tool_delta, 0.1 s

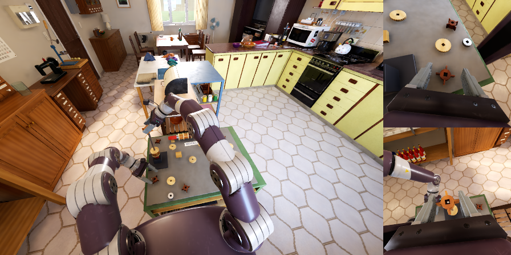R -253 505 508, -71 70 -12, -17 0 99, 54. L -251 812 364, 69 69 -19, -26 0 -97, 71. Base. Camera 881, 0 71 71, 100 0 0

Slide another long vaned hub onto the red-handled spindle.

R470500528500500500494 L500500500 B500500500
